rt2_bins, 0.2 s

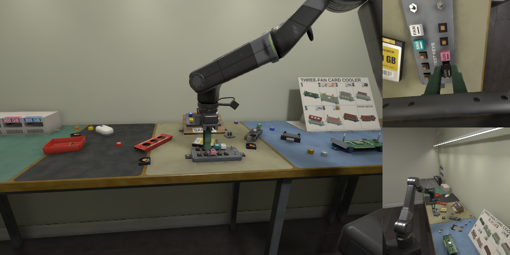R 512 338 58, 0 0 -100, -96 27 0, 18. Base. Camera -33 616 323, 88 -35 -31, -37 -93 1

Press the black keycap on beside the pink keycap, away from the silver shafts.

0 128 128 125 128 128 128 225 128 128 128
